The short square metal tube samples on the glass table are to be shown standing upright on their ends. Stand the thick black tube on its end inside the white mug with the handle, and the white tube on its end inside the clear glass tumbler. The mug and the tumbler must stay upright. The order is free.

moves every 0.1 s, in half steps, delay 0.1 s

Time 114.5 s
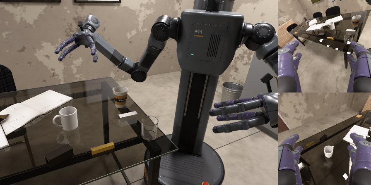C527 R429573482491541409401503511151t522413676i522587676m478587676r478413676e506623561 L565581375412541526542536583151t522588676i522412676m478412676r478588676e687596435

hold
Le510488498
Le525470493
Le532460492
Le530458491
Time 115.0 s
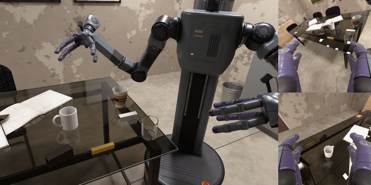C527 R429573482491541409401503511151t522413676i522587676m478587676r478413676e506623561 L565581375412541526542536583151t522588676i522412676m478412676r478588676e690593434

Le527458492
Le525460493
Le525458493
Lt500497500i500503500m500503500r500497500e522460494
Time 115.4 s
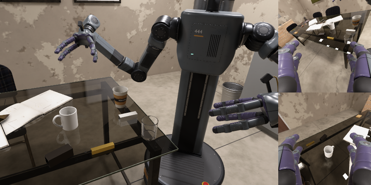C527 R429573482491541409401503511151t522413676i522587676m478587676r478413676e506623561 L565581375412541526542536583151t522588676i522412676m478412676r478588676e696584432

L492504514500498500500t500489500i500511500m500511500r500489500
L478510530501494498500t500488500i500512500m500512500r500488500
L464520547502490495500t500490500i500511500m500511500r500489500
L453524562503488493500t500494500i500511500m500511500r500489500
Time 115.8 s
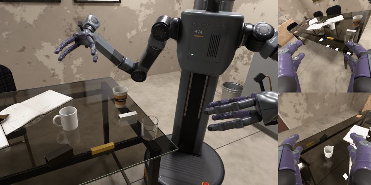C527 R429573482491541409401503511151t522413676i522587676m478587676r478413676e506623561 L562583379412542523539535585133t522576676i522424676m478424676r478576676e700579432

L446528573503486493500t500495500i500511500m500511500r500489500
L445530576504482491500t500495500i500511500m500511500r500489500
L445532576504482491500t500493500i500511500m500511500r500489500
L442530577504480491500t500492500i500511500m500511500r500489500
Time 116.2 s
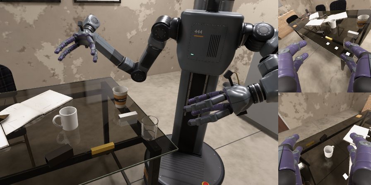C527 R429573482491541409401503511151t522413676i522587676m478587676r478413676e506623561 L549590395413547515531530590112t522569676i522437676m478437676r478563676e702579434

L440530576504480491500t500492500i500511500m500511500r500489500
L440530576506480492500t500492500i500512500m500512500r500488500
L442532577507478490500t500491500i500511500m500511500r500489500
L442532577507476490500t500491500i500505500m500505500r500495500
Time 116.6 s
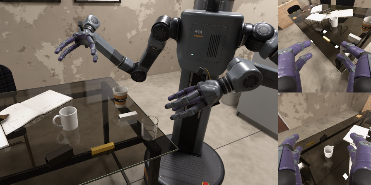C527 R429573482491542409401503511151t522413676i522587676m478587676r478413676e506623561 L536597412415553504520524595088t522558676i522451676m478451676r478549676e697584433

L440532576506476492500t500491500i500504500m500504500r500496500
L439534574508476492500t500490500
L439534574508476491500t500496499i500509499m500509499r500491499
L441534575508476491500t500499500i500501500m500501500r500499500
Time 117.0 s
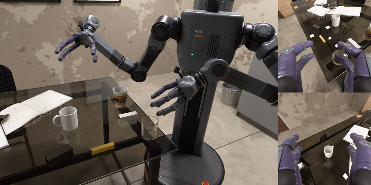C527 R429573482491542410401503511151t522413676i522587676m478587676r478413676e506623561 L523605428420559493503517599071t522546676i522456676m478456676r478544676e681598432

L441534575508476492500t500495499i500506499m500506499r500494499
L441536575508476492500t500497500i500497500m500497500r500503500
L441538575510476493500
L442538573510476493500e403538538
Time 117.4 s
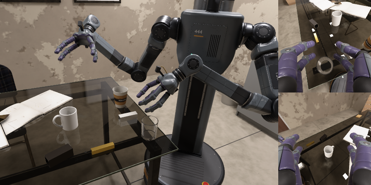C527 R429573482491542410401503511151t522413676i522587676m478587676r478413676e506623561 L510613445426565483486510598064t522543676i522460676m478460676r478540676e658612438

L442540573510478493500e406528540
L443542571509480495500e412526547
L443544569509480495500e421522551
L447544566508482497500e427516551
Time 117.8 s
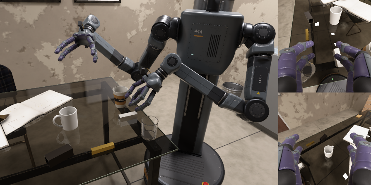C527 R429573482491542410401503511151t522413676i522587676m478587676r478413676e506623561 L497622461433570476470504595067t522543676i522457676m478457676r478543676e637620447

L454544556505486498500e443512545
L462542542505488498500e456502526
L474534526504492500500
L486526511503496499500
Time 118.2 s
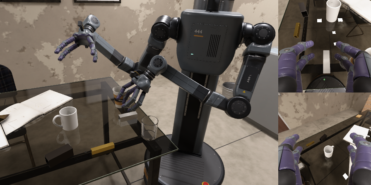C527 R429573482491542409401503511151t522413676i522587676m478587676r478413676e506623561 L487632472437572471459501591067t522543676i522457676m478457676r478543676e624622456

L494516504e498508514
L497508501
hold
hold
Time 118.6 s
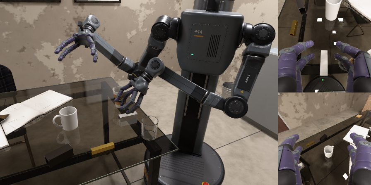C527 R429573482491541409401503511151t522413676i522587676m478587676r478413676e506623561 L485635473438573471458500591067t522543676i522457676m478457676r478543676e622623459

L495518496t500498500i500502500m500502500r500498500
L487538494t500497500i500504500m500504500r500496500
L482550492t500489498i500516497m500516497r500484497
L482554492t500497500i500504500m500504500r500496500e501500503
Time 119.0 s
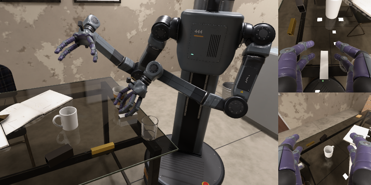C527 R429573482491541409401503511151t522413676i522587676m478587676r478413676e506623561 L483641472438573471458500591061t522541676i522460676m478460676r478540676e622623460

L487544494t500489498i500514497m500514497r500486497e501498498
L492526494t500503502i500494502m500494502r500506502
L495514496t500504501
L498506499
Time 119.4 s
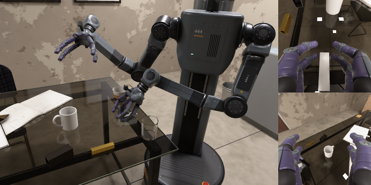C527 R429573482491541409401503511151t522413676i522587676m478587676r478413676e506623561 L481649470438573471458500591048t522535676i522467675m478467675r478533675e622623460

hold
Li500499500m500499500
L500500500
L500500500500498500500
hold
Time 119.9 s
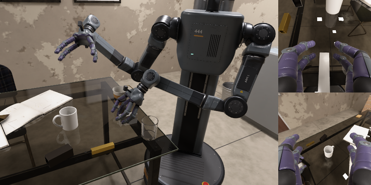C527 R429573482491541409401503511151t522413676i522587676m478587676r478413676e506623561 L480650470438573471458500591058t522539676i522462676m478462676r478538676e622624460

hold
Lm500510500r500490500
hold
Lm500514497r500486497
Lm500514496r500486496
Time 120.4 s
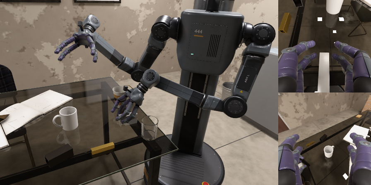C527 R429573482491541409401503511151t522413676i522587676m478587676r478413676e506623561 L480650470438573471457500590058t522539676i522462676m478468676r478532676e622624461

Lm500514496r500486496
Lm500514495r500486495
Lm500514495r500486495
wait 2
L505480498
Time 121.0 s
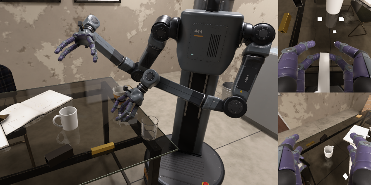C527 R429573482491541409401503511151t522413676i522587676m478587676r478413676e506623561 L480650470438573471457500590058t522539676i522462676m478478674r478522674e622624461

L511460494
L525442489e510496482
L537430486e517494477
L549424482500504500500e526496476
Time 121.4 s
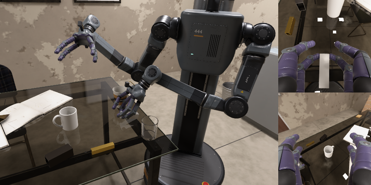C527 R429573482491541409401503511151t522413676i522587676m478587676r478413676e506623561 L483642469438573471457500590058t522539676i522462676m478478674r478522674e623623459

L554422482499508502500e534496473
L554422478498514504500e541492466
L549418473497520507500e546486461
L545418467497524507500e550482456
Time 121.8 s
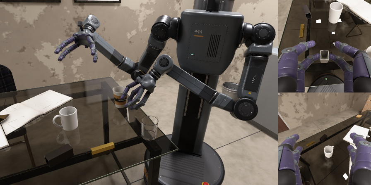C527 R429573482491541409401503511151t522413676i522587676m478587676r478413676e506623561 L494625465434571475464500593058t522539676i522462676m478478674r478522674e631622452

L543420462497526507500e552478455
L543424456498528510500e561476457
L548430449498528510500e569474458
L554444443500526509500e579472465
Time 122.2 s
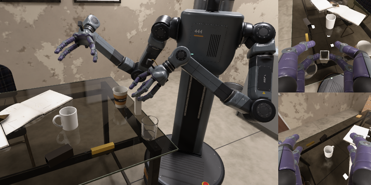C527 R429573482491541409401503511151t522413676i522587676m478587676r478413676e506623561 L504607457426566487483500599058t522539676i522462676m478478673r478522674e644617443

L554460441501524507500
L548488449499518506500
L537512461500512504500
L521524477501508503500
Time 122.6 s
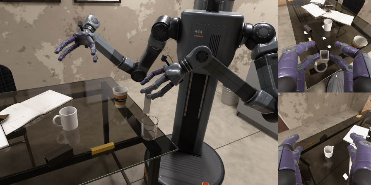C527 R429573482491541409401503511151t522413676i522587676m478587676r478413676e506623561 L515599445421561500501500600058t522539676i522462676m478478674r478522674e661612437

L507522488
L502514496
hold
hold
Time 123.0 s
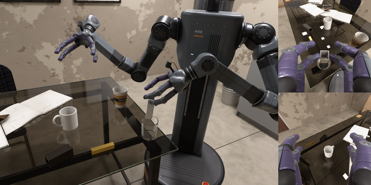C527 R429573482491541409401503511151t522413676i522587676m478587676r478413676e506623561 L518603442420560504504500600058t522539676i522462676m478478673r478522674e668611439

hold
L497514501499500497500
L494530499499500493500
L494544499500500491500
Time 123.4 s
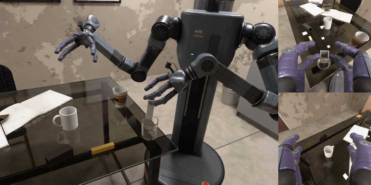C527 R429573482491541409401503511151t522413676i522587676m478587676r478413676e506623561 L518604442420561503504500600058t522539676i522462676m478478673r478522674e668611439

L496552500501500494500
L499558502
L500558500e518506514
L502554501e516504514
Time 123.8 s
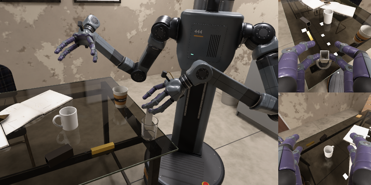C527 R429573482491542409401503511151t522413676i522587676m478587676r478413676e506623561 L517616442423564504504500600058t522539676i522462676m478478673r478522674e668613442

L501544498e513504515
L500532500
L502520501
L502508501
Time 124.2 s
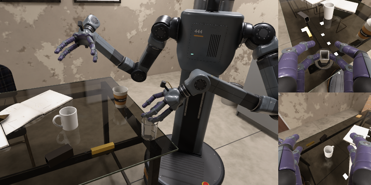C527 R429573482491541409401503511151t522413676i522587676m478587676r478413676e506623561 L517626442423564504504500600058t522539676i522462676m478478673r478522674e671614444

hold
hold
Lm500492500r500508500
L500502500m500493499r500507499
Lm500494498r500506498
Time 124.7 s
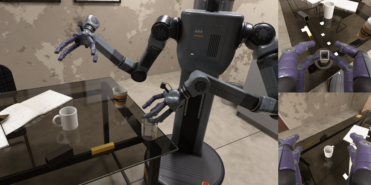C527 R429573482491541409401503511151t522413676i522587676m478587676r478413676e506623561 L517627442423564503504500600058t522539676i522462676m478477673r478523673e671614445

L500500500m500490500r500510500
Lm500492502r500508502
Lm500496503r500505503
Lm500499502
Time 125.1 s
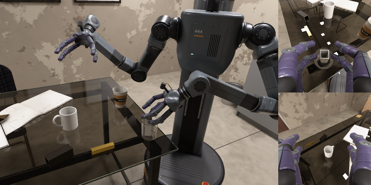C527 R429573482491541409401503511151t522413676i522587676m478587676r478413676e506623561 L517628442423564503504500600058t522539676i522462676m478466673r478534673e671614445

Lr500500502
Lm500500501r500500502
Lr500500502
Lr500501502
Lr500503502
R501502498t500504500i500496500m500496500r500504500 L500500500t500502500i500497500m500494500r500509499
R503512484502504501500t500512500i500488500m500488500r500512500 L501486498t500511500i500489500m500485500r500520499
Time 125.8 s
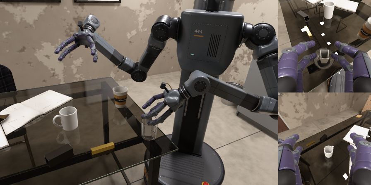C527 R429573482491541409401503511151t522413676i522587676m478587676r478413676e506623561 L517627442423564504504500600058t522539676i522462676m478465676r478533677e671614445

R508524466504510500500 L503466497t500515500i500484500m500481500r500528498
R513538447507518499500t500509500i500489500m500489500r500511500 L508444492r500517499
R515548430507524499500t500506500i500489500m500489500r500511500 L512430488t500506500r500505500
R519554423509528500500t500505500i500489500m500489500r500511500e549518489 L514422478
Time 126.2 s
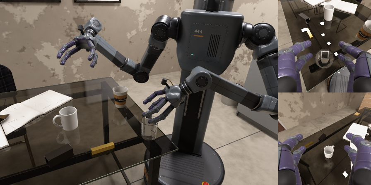C527 R430579474484544412402503519130t522425676i522574676m478574676r478426676e511625561 L518620442423564503504500600085t522553676i522448676m478448676r478557675e671613443

R517558420512532499500t500505500i500489500m500489500r500511500e543516486 L517422470
R516558420512534499500t500507500i500489500m500489500r500511500e534512487 L520434465
R517556420510534498500t500508500i500490500m500490500r500510500e522510484 L521448463r500499500
R517558420511534496500t500509500i500496500m500496500r500504500e513510475 L521468468
